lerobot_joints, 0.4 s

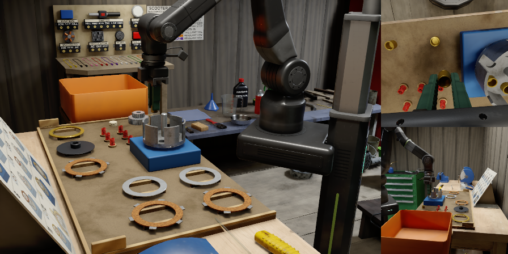R joints -53 28 97 -1 55 3, 369 305 1011, 1 0 -100, -77 63 -1, 19. Torso joints 500. Base. Camera -251 1359 1357, 41 -86 -32, -90 -43 2
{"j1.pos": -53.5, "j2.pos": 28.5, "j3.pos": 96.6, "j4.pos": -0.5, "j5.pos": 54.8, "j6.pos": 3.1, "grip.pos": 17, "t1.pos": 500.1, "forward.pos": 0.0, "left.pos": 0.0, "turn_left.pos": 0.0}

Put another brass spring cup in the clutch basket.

{"j1.pos": -65.1, "j2.pos": 24.9, "j3.pos": 97.4, "j4.pos": -0.2, "j5.pos": 57.7, "j6.pos": 14.5, "grip.pos": 8, "t1.pos": 500.1, "forward.pos": 0.0, "left.pos": 0.0, "turn_left.pos": 0.0}
